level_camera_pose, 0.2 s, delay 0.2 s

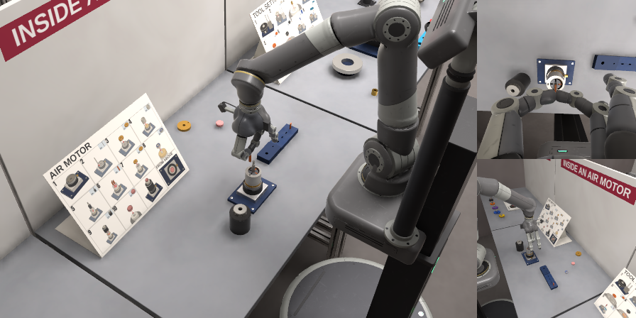R 41 1132 1150, 1 100 1, 56 -1 83, 0, tips 0 -12 158, 30 95 176, 0 7 160, -30 98 175. Base. Camera 1311, 1 71 70, 100 -1 0
R510783537501600501556499583000t500500500i500500500m500500500r500500500 B500500500

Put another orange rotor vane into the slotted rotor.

R510789538501600500556499583001t500505497m500493496
